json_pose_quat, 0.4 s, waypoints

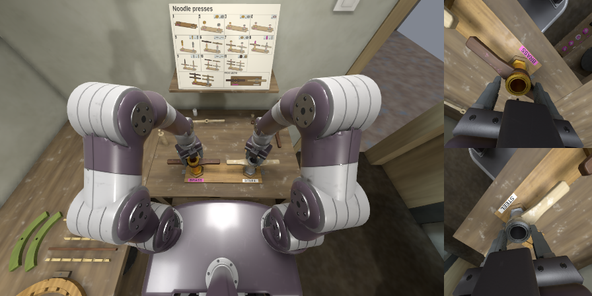R 348 -147 148, -1 0 -100, 58 82 -1, 51. L 349 134 147, 0 0 -100, -55 84 0, 70. Base. Head 0 57. Camera 12 0 759, 54 0 -84, 0 -100 0
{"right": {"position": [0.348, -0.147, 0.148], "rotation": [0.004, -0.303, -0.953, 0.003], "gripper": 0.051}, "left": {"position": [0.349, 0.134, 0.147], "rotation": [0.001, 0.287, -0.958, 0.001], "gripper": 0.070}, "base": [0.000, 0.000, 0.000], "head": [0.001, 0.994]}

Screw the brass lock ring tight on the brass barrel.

{"right": {"position": [0.349, -0.147, 0.147], "rotation": [0.002, -0.693, -0.720, 0.002], "gripper": 0.045}, "left": {"rotation": [0.001, 0.682, -0.731, 0.001]}, "head": [-0.001, 0.993]}
